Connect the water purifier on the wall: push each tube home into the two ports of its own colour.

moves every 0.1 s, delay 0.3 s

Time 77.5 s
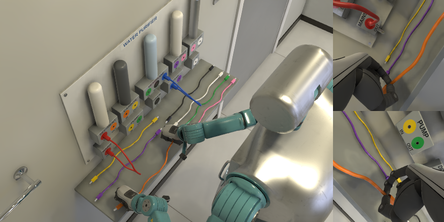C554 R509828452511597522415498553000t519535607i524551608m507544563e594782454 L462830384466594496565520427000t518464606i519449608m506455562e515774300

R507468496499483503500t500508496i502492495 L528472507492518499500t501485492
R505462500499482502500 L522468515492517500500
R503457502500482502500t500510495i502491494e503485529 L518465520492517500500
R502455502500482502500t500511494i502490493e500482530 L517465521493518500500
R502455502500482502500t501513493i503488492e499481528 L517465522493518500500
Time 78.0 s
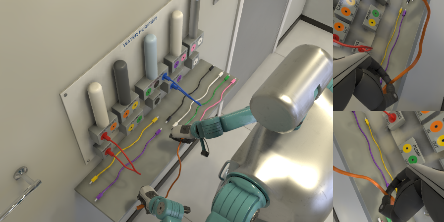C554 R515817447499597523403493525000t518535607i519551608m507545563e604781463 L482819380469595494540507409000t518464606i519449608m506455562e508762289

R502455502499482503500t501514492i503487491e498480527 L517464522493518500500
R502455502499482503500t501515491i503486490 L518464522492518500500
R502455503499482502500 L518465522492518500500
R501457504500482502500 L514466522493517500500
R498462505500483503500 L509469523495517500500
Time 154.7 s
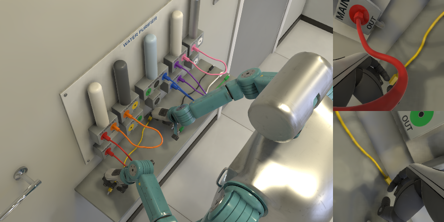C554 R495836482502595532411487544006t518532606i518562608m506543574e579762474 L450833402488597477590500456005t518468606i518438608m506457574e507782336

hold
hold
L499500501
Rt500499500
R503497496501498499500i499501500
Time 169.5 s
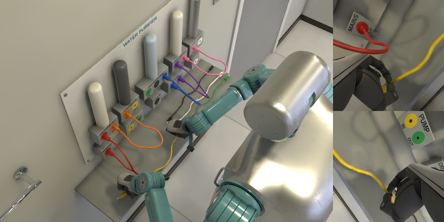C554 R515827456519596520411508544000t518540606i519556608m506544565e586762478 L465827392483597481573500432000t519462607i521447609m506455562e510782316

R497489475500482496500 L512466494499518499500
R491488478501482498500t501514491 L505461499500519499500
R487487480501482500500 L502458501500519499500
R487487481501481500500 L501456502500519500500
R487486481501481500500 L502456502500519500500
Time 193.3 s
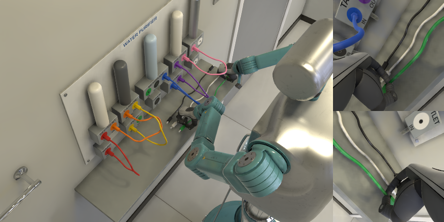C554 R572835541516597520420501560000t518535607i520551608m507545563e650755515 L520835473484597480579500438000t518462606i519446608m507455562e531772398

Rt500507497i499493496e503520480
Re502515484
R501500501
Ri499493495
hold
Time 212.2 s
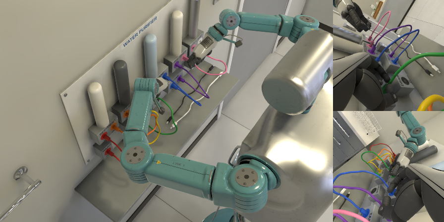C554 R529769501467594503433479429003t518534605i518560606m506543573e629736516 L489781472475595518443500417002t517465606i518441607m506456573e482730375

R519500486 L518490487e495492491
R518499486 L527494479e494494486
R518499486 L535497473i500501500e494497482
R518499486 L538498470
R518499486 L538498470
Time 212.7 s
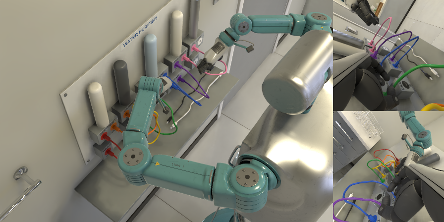C554 R539769493467594504433479429005t518533606i518562607m506544574e641731515 L496776468474595518443500418006t517468607i518438608m506456574e480727369

R518499486 L538499471
R518499486 L538499471
R518499486 L538498471
R514499489 L529498478
R507500495 L515499489
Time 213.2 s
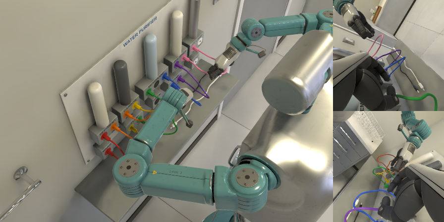C554 R548768487467594504433479429005t518532606i518562607m506544574e649728514 L513775454474595518444500417006t517468607i518438608m506456574e478728363

hold
hold
R500500500
L500500500
hold
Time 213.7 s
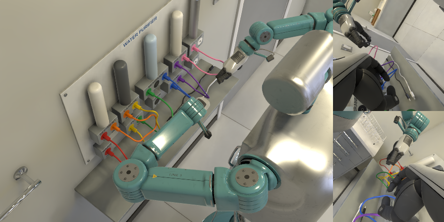C554 R554768482467594503433479429005t518532606i518562607m506544574e654725512 L525774445474595518444500417006t517468607i518438608m506456574e478730361

B500497500
B500489500
B500477500
B500465500
B500455500
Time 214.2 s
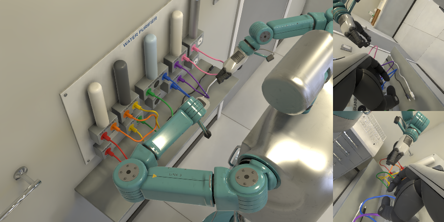C554 R554768482467594503433479429005t518532606i518562607m506544574e654725513 L525774445475595518443500418006t517468607i518438608m506456574e478730361

B500447501
B500441501
B500437500
B501436500
B501438500
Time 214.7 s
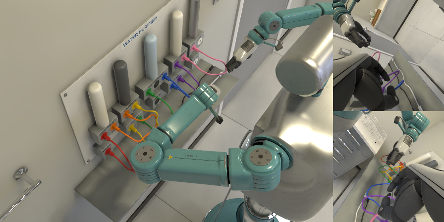C554 R566768498467594503433479429005t518532606i518562607m506544574e666725529 L538774461475595518443500417006t517468607i518438608m506456574e491730377

B500441501
B500447501
B500455500
B500464500
B500475500
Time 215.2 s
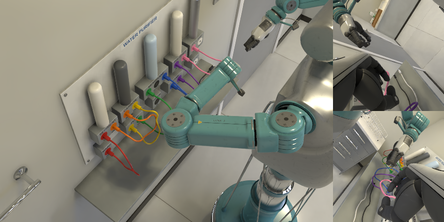C554 R587768526467594503433479429005t518532606i518562607m506544574e687725556 L558774489474595518444500417006t517468607i518438608m506456574e511730404

B500487500
hold
hold
hold
hold
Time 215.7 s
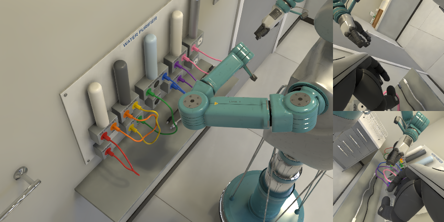C554 R598768541467594503433479429005t518532606i518562607m506544574e697725570 L569774503474595517444500417006t517468607i518438608m506456574e522730418

hold
hold
hold
R498510501500507499500 L492514485501493500500
R496520502500515497500 L485529471502486500500
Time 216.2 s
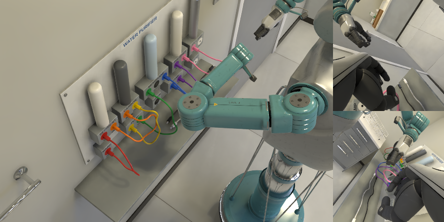C554 R597768540467594503433479429005t518532606i518562607m506544574e697725570 L569774503474595518444500417006t517468607i518438608m506456574e522730418

R495524501500518497500 L482536463503482499500
R494523501501518497500 L482536463503482499500
R495523502501518497500 L483535464503482500500
R495523503500519498500 L483535465503483500500
R495524503500519498500 L482535465503483500500
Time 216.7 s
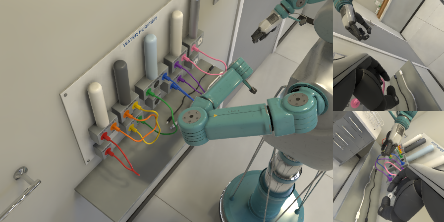C554 R596775541471595508422482441005t518532606i518562607m506544574e696727570 L564784493472595516458503409006t517468607i518438608m506456574e523737406

R495523502501518497500 L482534466502482500500
R494523502501518497500 L482531469502482500500
R494523503501519498500 L483528472503482500500e515506474
R495524503500519498500 L483526476503482500500e513505480
R495523503500519497500 L483524478503481500500e512506485
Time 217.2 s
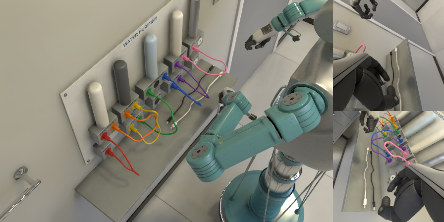C554 R594787542481597517406486470005t518532606i518562607m506544574e692737569 L554802474469594511489508401006t517468607i518438608m506456574e531747382

R494524503501518497500 L483522480503481501500
R493525503501518497500 L483520482503481500500
R493527503501518497500 L483520482503481500500
R492529503501518497500 L483520482503482500500
R492531504500518497500 L482520484503482500500
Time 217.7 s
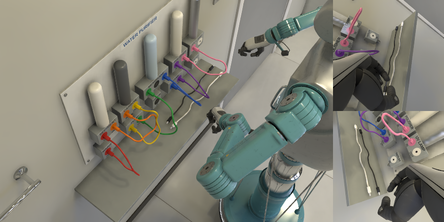C554 R591800544492597522400491503005t518532606i518562607m506544574e685752564 L545816461466594505523513403006t517468607i518438608m506456574e538750371

R491532505500518497500e480523483 L481519487503481500500
R490534505501518497500e478521482 L477516496502481500500
R488536505501518498500 L471513507502482500500
R488537506501518498500 L465509519503482500500
R489534506500517498500 L464506525503483500500e496516531
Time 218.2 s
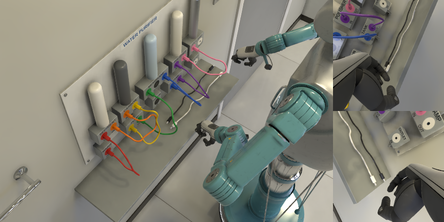C554 R587816546505597523407497536005t518532606i518562607m506544574e675766556 L536826452466594499554518418006t517468607i518438608m506456574e543755369

R493521503500510498500 L476503518502489500500
L491500508
R500500500
hold
hold
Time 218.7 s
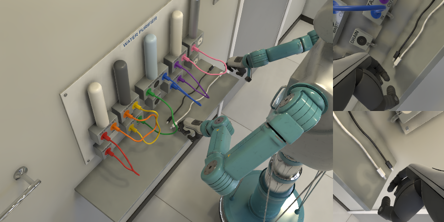C554 R582832548516597520421501561005t518532606i518562607m506544574e664775545 L520831459468594493575521438006t517468607i518438608m506456574e542762380

R480501499 L492502519
R460502498 L485504537
R455504498500499500500 L482505545501500501500
R463506498 L483505541e498508537
R478508498 L489506528
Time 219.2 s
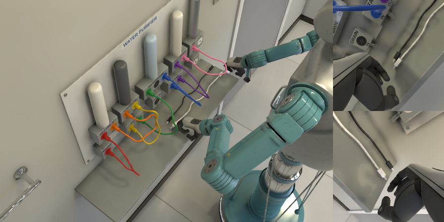C554 R580833548516597520421500561005t518532606i518562607m506544574e661775544 L519831462468594493575521438006t517468607i518438608m506456574e542763383

R492511499 L495509514
R499513500 L499513505
R500513499 L500514501
R500508500 L502511499497500496500
L503507497493500492500
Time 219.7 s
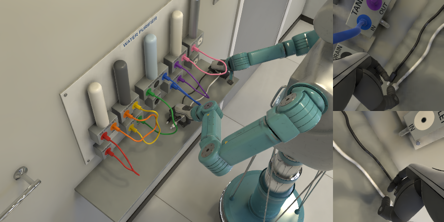C554 R564836547516597521420501560005t518532606i518562607m506544574e647776539 L512835479467594493575522438006t517468607i518438608m506456574e542767399

L502503497491500489500
L503502497490500488500
Ri499500501 L502501499493500491500
L501501500
hold
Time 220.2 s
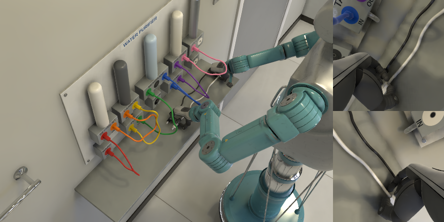C554 R564840547516597521420500560005t518532606i518562607m506544574e646777538 L513840478478596484577507437005t517468606i518438608m506456574e541767403

hold
Rt500505500i501496501 Lt500496500i500505500
hold
Ri501495500 L500501501499500501500
R501501500501500499500i500495500 Lt500498500i500505500
Ri500495500 Lt500500499i500502499
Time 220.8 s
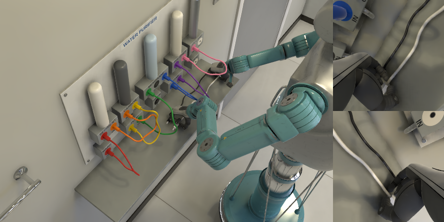C554 R564840547516597521420500560004t518533606i518561608m506544574e646777538 L514840478484597480577500437005t517467607i518439608m506456574e541766404

R500500499t500496500i500495500 L500500500501500501500t501495496i501507496m500500497
R501496499i501495500 L501496498504500505500t501497498i501504498
R502491498499499501500i501495499e504497506 L502490498508500510500t500498499m500500497e502501486
R503487498i501495499e504497508 L503487497511500512500m500500497e503502484
R503488498i500497499 L503488498511500512500t500497499i500503499m500500497e505503485
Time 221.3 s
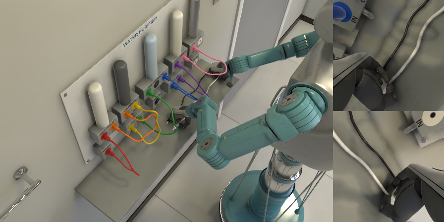C554 R564839547516596522420500560000t518536607i519555608m506543574e646777538 L514840478483596480577501437000t518464606i519444607m506456574e541767404

R501493498t500505498i501496497m500500499 L503493499507500507500t500496498i500504498m500500497
Rt500506498m500500497 Lt500495498i501505498m500500497
R500500500t500505498 L499499500500500501500m500500497
Rm500500497 L499500500t500494498i501505498m500500497
Rt499505498i500495497m500500497 Li501505497m500500497
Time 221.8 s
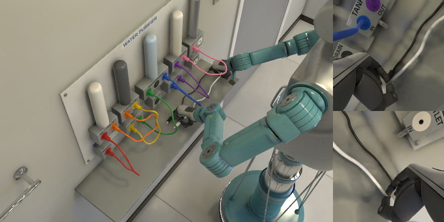C554 R565835546515597521420500559000t518533607i519551608m506543574e648776540 L515835478466594495575524439000t518463606i519445607m506456569e543768397

Ri500494497m500500497 Lt500494497i501506497
Rt500506497m500500497 Lm500499498
Rt500507497i502493496m500500497
Rm500500497
Ri501492495m500500497
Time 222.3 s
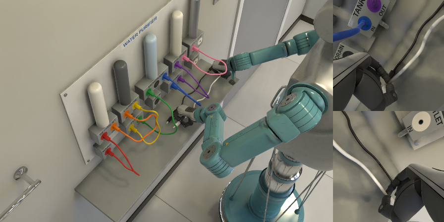C554 R565835546515597521420500559000t519535606i519551608m507544569e648776540 L514835478465594495575524439000t518462606i519446607m506456564e543768397

Ri498493495m500500497
Rm500501498
Rm500501498
hold
hold
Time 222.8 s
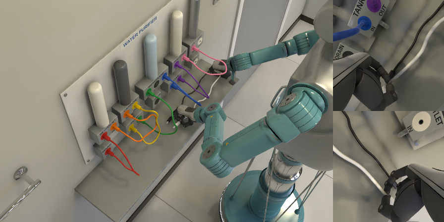C554 R565835546515597521420500559000t519535607i523551608m507544565e648776540 L514835478465594495575524439000t518462606i519446607m506455563e543768397

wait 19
R513490489500495500500 L511496492500505499500
R525482478500490501500 L522493484499510499500
R528483474500485500500t499508496 L528491481498514499500
R524488475500483499500t500510495i499491494 L527491482497516498500
R520492476500482499500t500511494i499490493 L524491485496517498500t501492496i501507496
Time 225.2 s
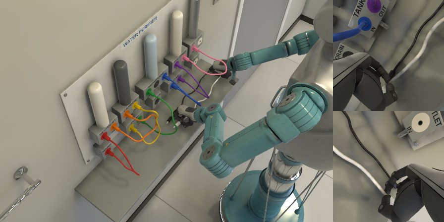C554 R567833545515597521418500557000t519535607i522551608m507545563e650776541 L516834477466594495574524437000t518462606i520446607m506455563e543767395

R517493477499482499500t500512494i500488492e517493512 L524491486496517497500t501491495i501508495e492482480
R517494476499482498500i502489493 L525490486496518497500t501492496i501508496e491480481
R517494477500481498500t500509495i502491494 L524489486496518498500t500494497i501506497
R515494477500481498500t500510495 L523488486496518498500t501493496i502507496
R512493479500481499500i502490494 L521485487496518497500t500494497i501506497
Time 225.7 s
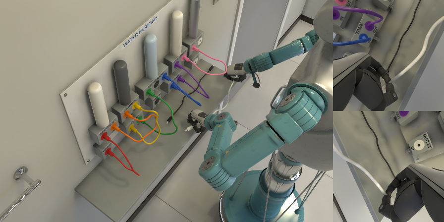C554 R580826531507597525404500527000t518535606i519551608m507545563e665773548 L531829467468595500551517415000t518462606i519447607m506455563e539758380

R508492481500482499500 L518480490496517498500t501493496
R505491482500482500500t500511495i502490493 L513474494496517499500
R501489484500481500500 L509467497497518499500t500493497
R498488486501481501500t500511494i502489492 L505461499497518499500i501507496
R495488487501481501500t500512494 L503458500497518500500i501506497
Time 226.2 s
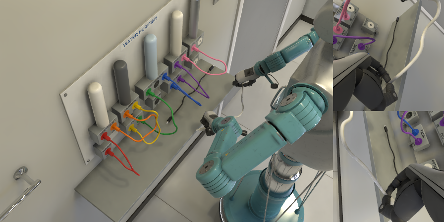C554 R586823520501596527400502496000t518535606i519551608m507545563e669771551 L542821462472596503524510403000t518462606i519447608m506455563e537750373

R493488487501481501500 L502456501498518500500t501492496i502508496
R492487488501482501500i502488492 L502456501498518500500i502507496
R492487488501482501500e486487511 L501456501498518500500t501491495i502509495
R492487488501481502500t501513493 L502456501497518500500t500489494i500510494
R491487489501481502500i503488491 L501457502497517500500t500488493i499511493
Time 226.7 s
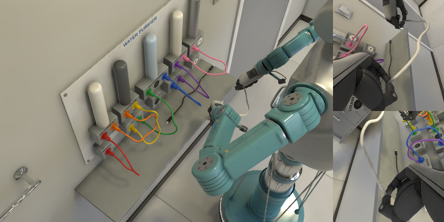C554 R584817513491596527407502462000t518535606i519551608m507545563e667766556 L545801461473596507491505401000t518462606i519447608m506455563e533734368

R489489492501483502500i503487491 L498461504498516500500t499487492
R484491498500485502500t501514493 L492467508498515499500t501485491i500513491e494483506
R477493508498488503500 L483476515498512499500t501487493i501512493e490488515
R470496517496491504500t501514492 L475485521499508499500t501492495i501508495m500499499e488492521
R464499526495494505500i503486490 L467493526499505500500t500493497i501506497
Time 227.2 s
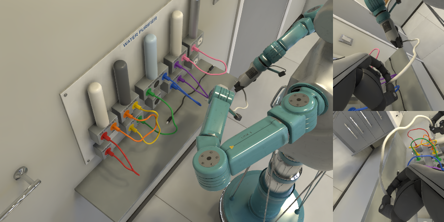C554 R579810507479595525425500434000t518535606i519551608m507545563e659760561 L545778462475596512461501408000t518462606i520447608m506455563e531721366

R460499530494496506500t501515492 L462497530500504500500i501507496
R458499532494496506500 L460500531500503500500
R459500532494496506500 L460501530500503500500t501491495i502508495
R461499531495498505500 L464500527t501490494i502510494
R466499527496499503500 L469500524t501489494i502511493
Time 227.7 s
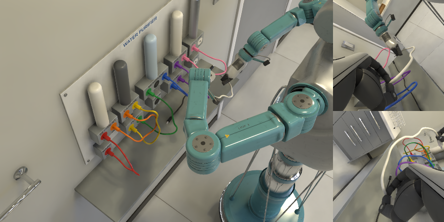C554 R562808516468594514436490424000t518535606i519551608m507545563e652751565 L531771474478597513448500415000t518462607i519447608m506454562e525718377

R473499521498499502500 L476500518500501501500i499510493
R479499515 L482500513t500493497i500507496
R488500508 L490500507
Lt500493496
hold
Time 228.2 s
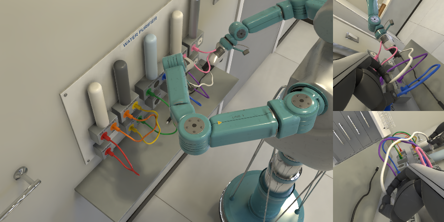C554 R543808530461592506440479422000t518535606i519551608m507545563e641746564 L513771487479597514445500416000t518462606i520447608m506454562e521720392

hold
hold
hold
R501502504
R502504507
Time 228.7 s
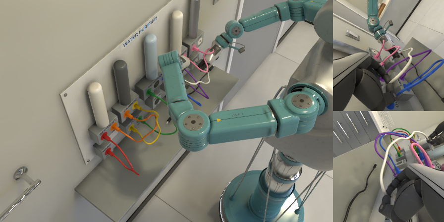C554 R540808532460592506441479422000t518535606i519551608m507545563e639748563 L511771489478597514445500417000t518462607i519447609m506454562e520720395

R500504507
R498502505
R497501503
R497500503
R496497505
R496495507
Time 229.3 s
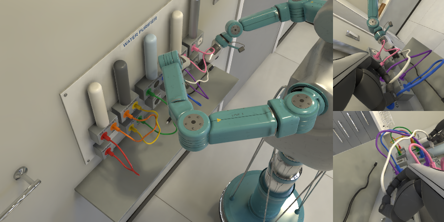C554 R540810535460592506441479422000t518535606i519551608m507545563e639749562 L511771489478597514445500417000t518462607i519447609m506454562e520720395

R496495507500500500500
hold
hold
R497498503
hold
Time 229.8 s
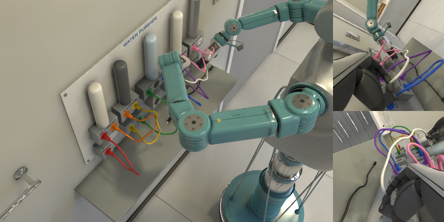C554 R539809536461592505441479422000t518535606i519551608m507545563e638749562 L511771489478597514445500417000t518462607i519447609m506454562e520720395

R496498504500501500500
R494498506499501499500
R493498509498502498500
R491497511498502498500
R490497513498502498500
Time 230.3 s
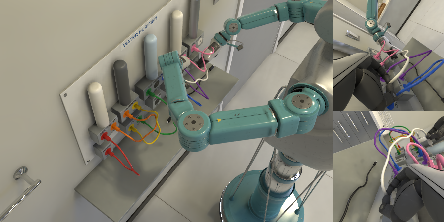C554 R539809537461592505440479422000t518535606i519551608m507545563e638749562 L511771489478597514445500417000t518462607i519447609m506454562e520720395

R489497514499503498500
R491498513499503498500
hold
R491498513
hold
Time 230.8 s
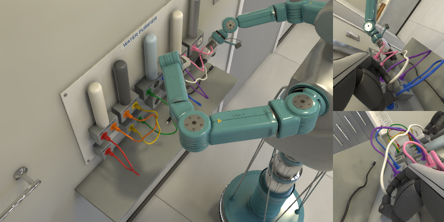C554 R538809537466594502438479424000t519535606i520551608m507545563e635749560 L511771489478597514445500417000t518462607i519447609m506454562e520720395

hold
R494498509
R497499505
R501500501e504495504
R503500498
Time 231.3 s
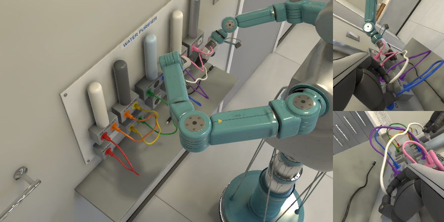C554 R538808537467594502437480425000t519535606i520551608m507545563e635748560 L511771489478597514445500417000t518462607i519447609m506454562e520720395

R503500497
Rt501513493i503487491
Rt501514492i503486490
Rt501515491
hold
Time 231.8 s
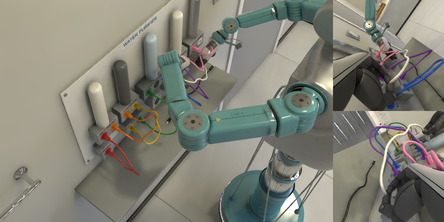C554 R538808537466594503436479426000t518535606i519551608m507545563e636747562 L511771489478597514445500417000t518462607i519447609m506454562e520720395

Rt501513493i503488491m500500501
R502501498t500507496i501497495m500499505
Rt499499499i499507499m500499510
R501500499t500496500i499511499m500500507
R503496498t500494501i499511500m500500505
R507489496t500495501m499500504
R514485493t500498500i500502500m499500504
R523485487i500499500m499501505
